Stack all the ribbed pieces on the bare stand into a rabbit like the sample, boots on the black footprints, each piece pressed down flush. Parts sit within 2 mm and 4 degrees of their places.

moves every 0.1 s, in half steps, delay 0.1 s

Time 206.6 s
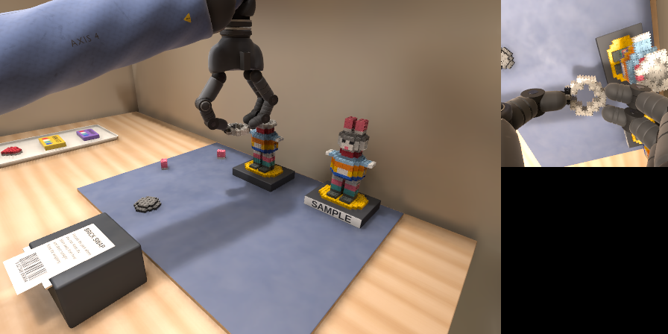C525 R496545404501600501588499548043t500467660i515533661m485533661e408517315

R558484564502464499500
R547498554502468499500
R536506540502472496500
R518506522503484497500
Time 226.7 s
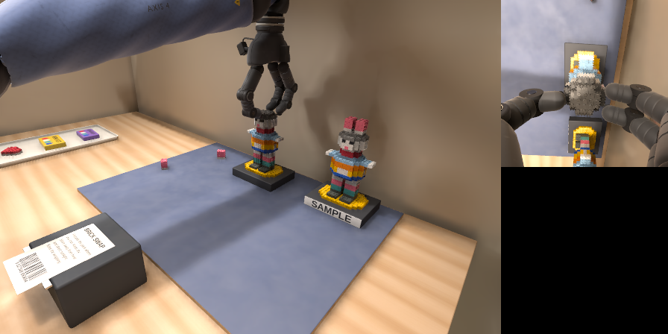C525 R510544420500600501567499574047t500464659i515534661m485534661e424505325

R497494500t500499501
R497490500
R496486501
R496480501
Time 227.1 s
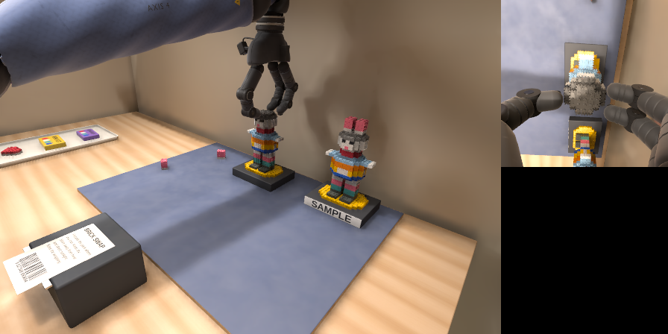C525 R510543420500600501567499574050t500463660i515536662m485536662e424505325

R497480500
hold
hold
R497496500
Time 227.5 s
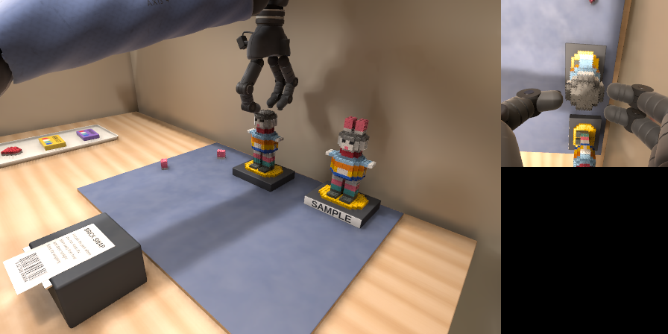C525 R510541420500600501567499574050t500463660i515536662m485536662e424505325

hold
R490490510500504500500t500509498i500492498m500491498
R480482529500510500500t500513498i500488498m500488498
R469482547500516500500t500511499
R461492553499522498500t500505500
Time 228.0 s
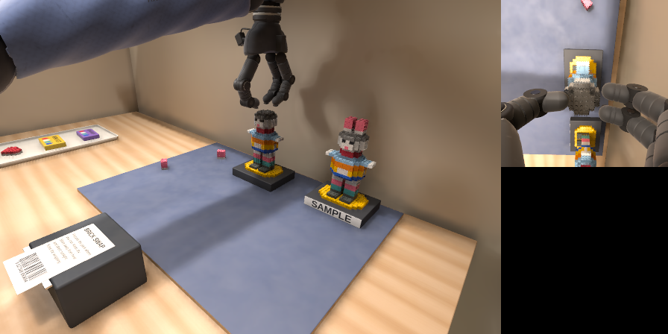C525 R507538426500600501572499569029t500474658i515526660m485526660e424503328

R456512554499526498500t500502500i500495500m500495500
R453530549500528500500t500501500i500496500m500496500
R449550548500530500500t500502500
R446564545500532500500t500498500i500499500m500499500
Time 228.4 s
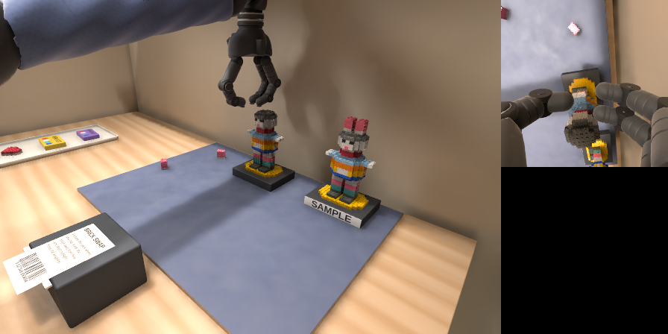C525 R497545437500600500585500553022t500476659i515521660m485521660e422502332

R448574543502532499500t500501499i500498499m500498499
R449578539502532499500t500502500i500499500m500499500
R452578537502532499500t500503499i500498499m500498499
R454574535502530499500t500505498i500496499m500496499
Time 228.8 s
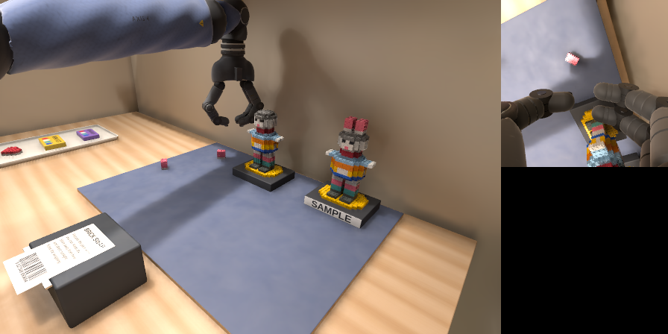C525 R487562446500600500595500531020t500477658i515520660m485520660e418502334

R460566530502526499500t500501501i500500501m500500501
R468552524502522499500
R477534516502516499500i500502501m500502501
R488512507t500499500
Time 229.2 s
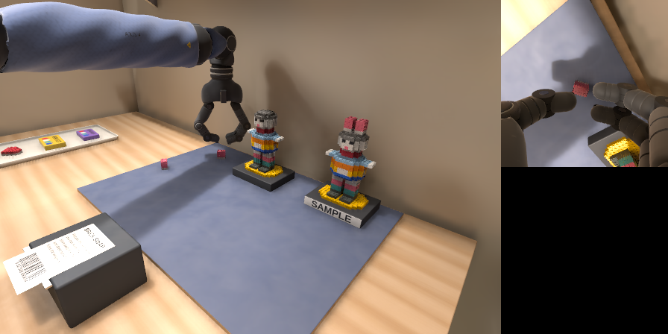C525 R480574451500600500599500515018t500479659i515519660m485519660e414500338

hold
R497496497
R496496498500500500500
R497504500
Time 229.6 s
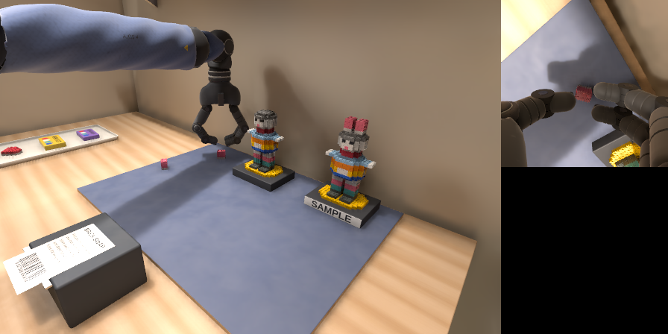C525 R480574451500600500599500514019t500478659i515520660m485520660e414501338

R496514501
R496522498
R496520498
R496514498
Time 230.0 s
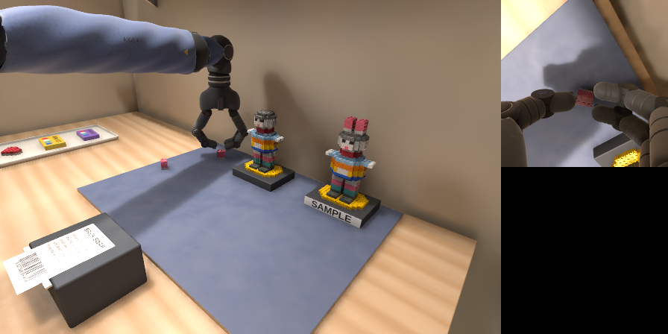C525 R480579451500600500599500514019t500478659i515520660m485520660e414500339

R497504500
hold
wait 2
Rt500506500i500495500m500495500
hold
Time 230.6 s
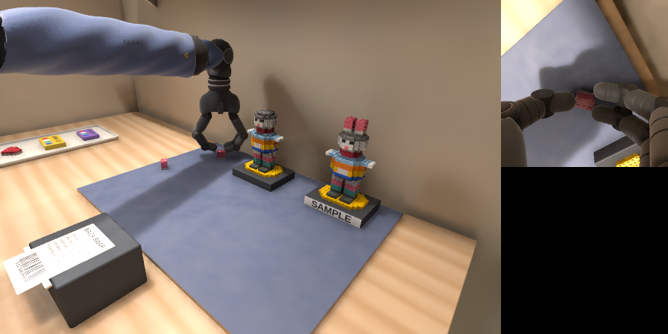C525 R480580451500600500599500514019t500478659i515520660m485520660e414500339

Ri500495500m500495500
Rt500500499i500500499m500498499
Rt500502498i500500499m500496498
Rt500504496i500498498m500495496
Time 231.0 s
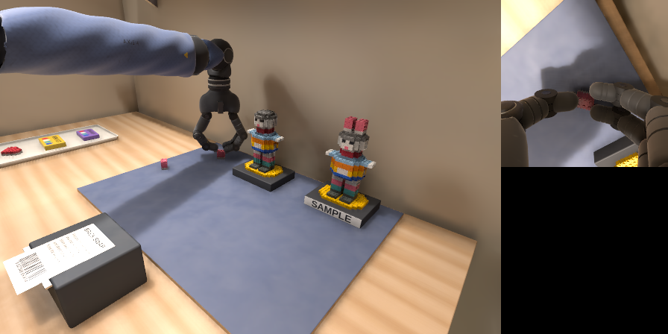C525 R480580451500600500599500514013t500481659i515516660m485518661e414500339

R497492500t500505497m500495497
R497484500t500506497i500497499m500494497
R500474497t500505498
R505464491m500493497
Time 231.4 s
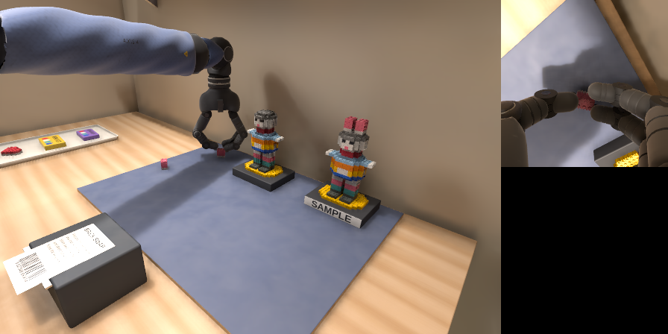C525 R480577451500600500599500514011t500482658i515513658m485519661e414501338

R511452485502492499500
R517442480500476497500
R521436475499466498500
R522438474500462500500
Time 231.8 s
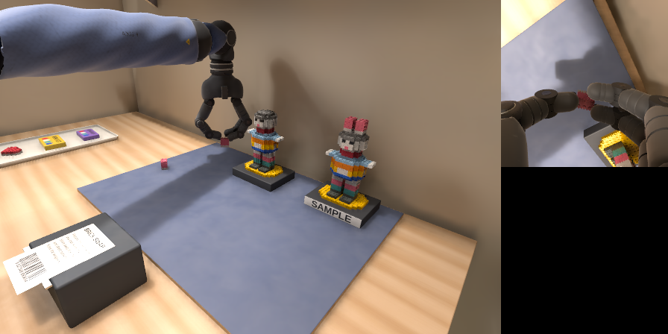C525 R483568448502600501597498525011t500482659i515512658m485519661e415503335

R522438474500460500500
R521438475499460498500
R521436475499460498500
R522436474499460498500
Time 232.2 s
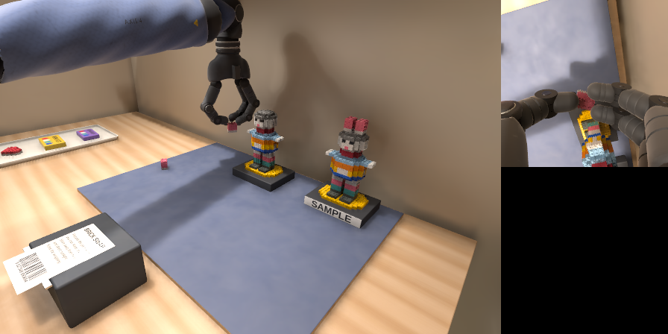C525 R489553442503600502583497555011t500482659i515512658m485519661e418505330

R522436474499460498500
R524436475497460500500
R525438471497462500500
R529440469499464498500e509488511
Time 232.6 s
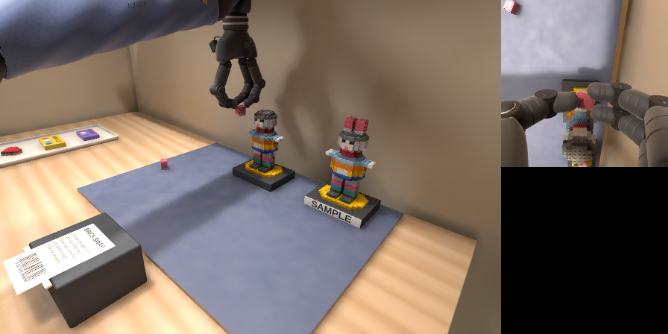C525 R494542437503600502566497575011t500482659i515512658m485519661e419505330

R533458462499472498500
R540478454499484498500
R543494449499494498500
R546496449500496497500
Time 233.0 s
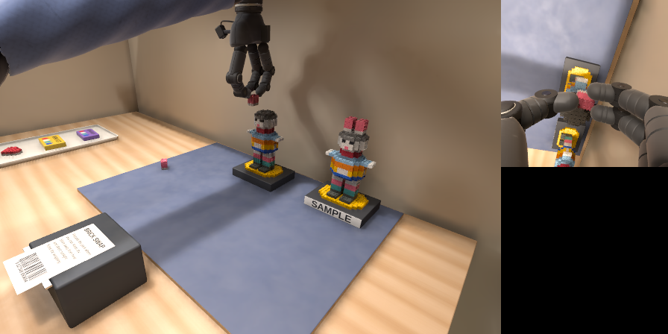C525 R504535426504600502552496586011t500482659i515512658m485519661e421505328

R538496458
R524498470500498500500
R513496481499498498500
hold
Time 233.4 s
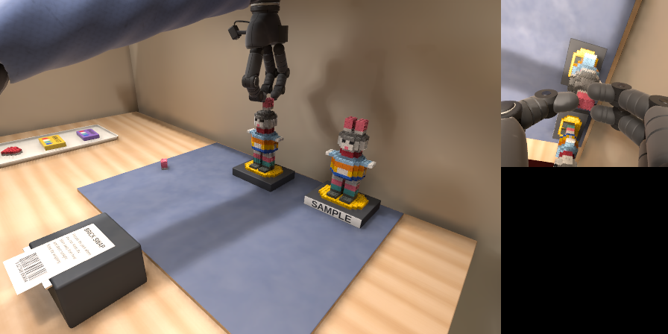C525 R510535420505600503550495587011t500482659i515512658m485519661e423506325

R499496498
hold
hold
R498500501498502501500
R498504501497504503500
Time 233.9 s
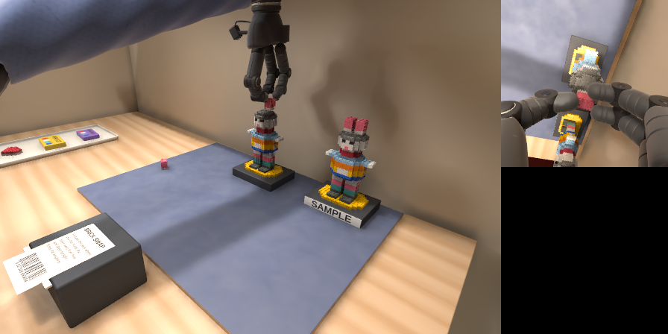C525 R511535419505600502550495587011t500482659i515512658m485519661e424505325

R497506500i500499500m500492496
R497506500
R497504500
R497504500
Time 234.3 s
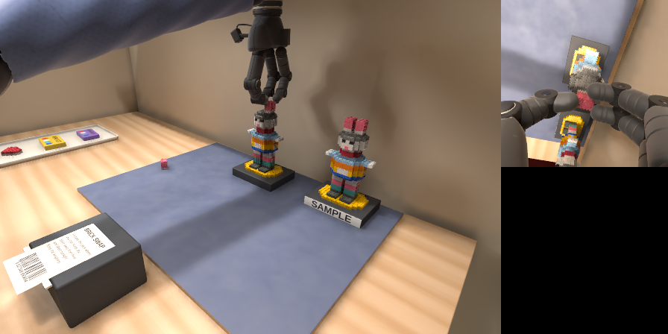C525 R511537420504600501551497586011t500482659i515512658m485519661e424505325

R496506498
R496508498
R497508500
R497506500
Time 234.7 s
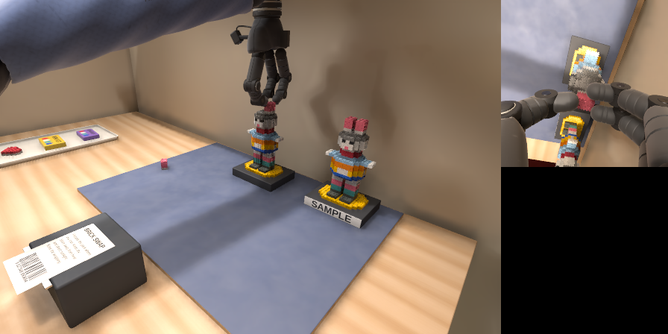C525 R511538419504600501551497586011t500482658i515511658m485519660e424505325

hold
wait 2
Re508500491
hold
Re513502487
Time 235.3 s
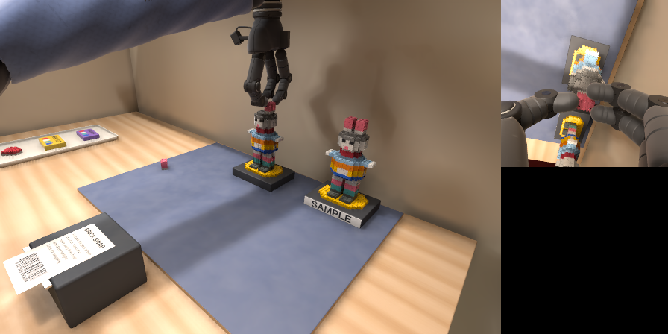C525 R511538419504600501551497586011t500482658i515511658m485519660e425505324

hold
Re513500487
hold
Rt500503499m500495498e514498491
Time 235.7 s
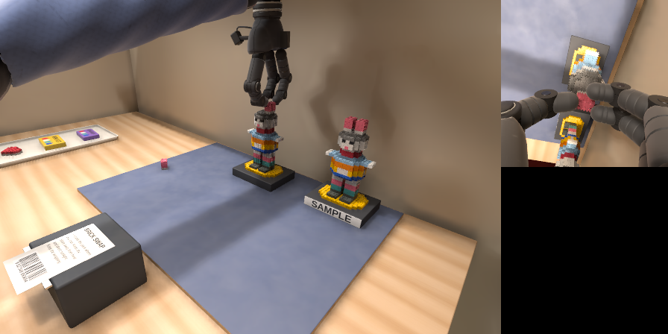C525 R511538419504600501551497586011t500481658i515511658m485519660e427506321

R496500501t500501500m500499500
R497494500t500499500i500501500m500501500
R497484500t500497500i500503500m500503500
R497480500t500497500i500504500
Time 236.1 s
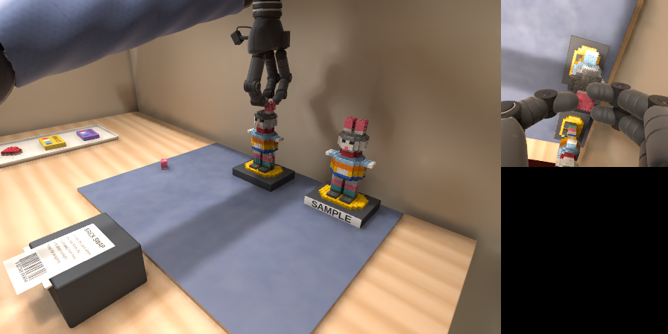C525 R511537420504600501551497586012t500481659i515512658m485519660e428506321

R497484500i500506501m500501500
R493492501i500506501
R486496509500498500500i500504501m500499500
R476496518500496500500i500503501
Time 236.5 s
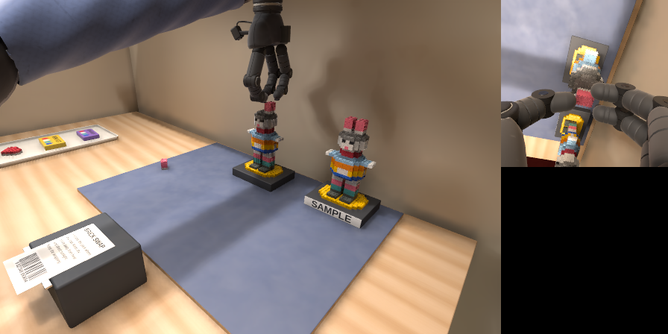C525 R510535420504600501551497586018t500478658i515518659m485521660e428505321

R463496531500494500500
R454502538498490501500
R454520538498480501500
R453536531498470501500
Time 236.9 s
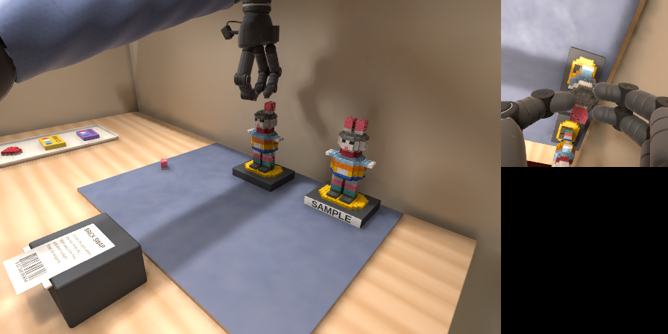C525 R503536426504600500546498589019t500478659i515520660m485520660e425505325

R446542519500466500500
R435540509500466500500
R425540500498468501500
R422536500500468503500
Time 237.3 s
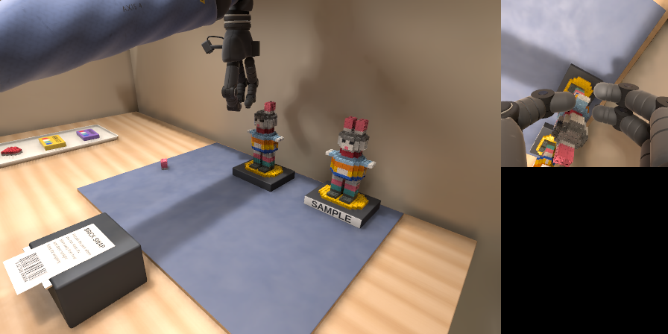C525 R491545430503600500523499597019t500478659i515520660m485520660e416510323

R420536501500468503500
R422536500498468501500
R423536498498468501500
R422538500500468503500
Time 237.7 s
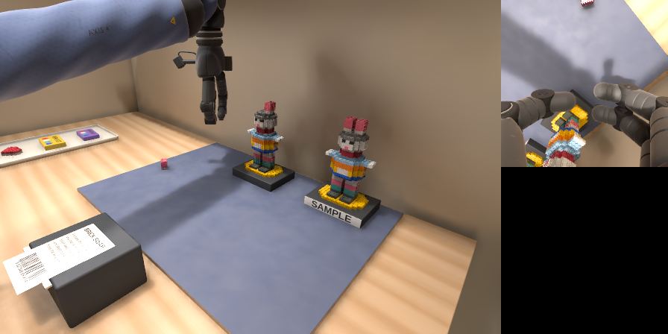C525 R474553430502600500499500600019t500478659i515520660m485520660e406516319

R420538501500468503500
R421536498498470501500
R422536497500470500500
R423536498501468502500
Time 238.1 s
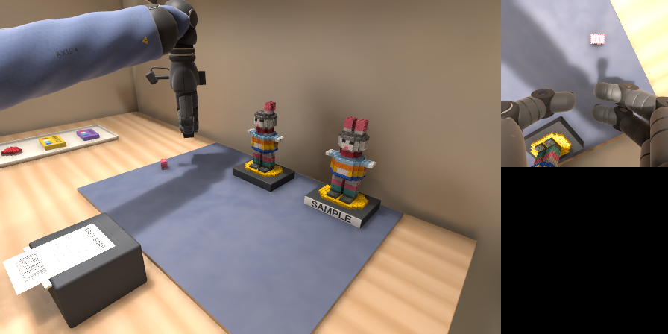C525 R458562429502600500476500597019t500478659i515520660m485520660e396521315

R422540500500468503500
R432538502500474503500
R454540501498486501500
R476534502
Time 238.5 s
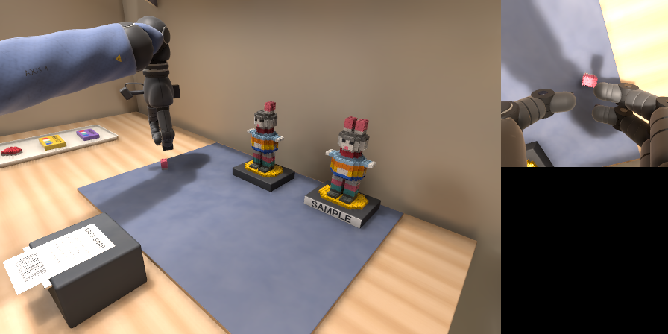C525 R443570429501600500456500590019t500478659i515520660m485520660e389523312

R490518500
R496504498501500502500
hold
hold
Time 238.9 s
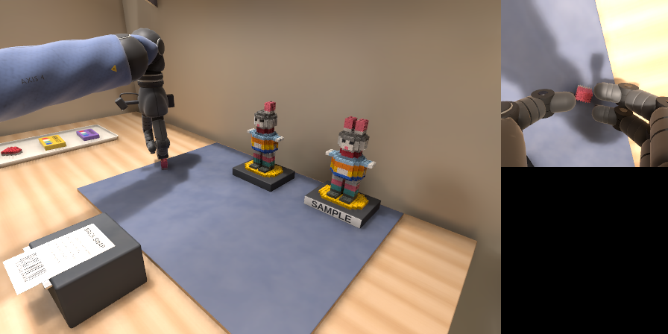C525 R442575429500600500456500590019t500478659i515520660m485520660e389524311

R500508500
R500520500
R500524500
R499518498
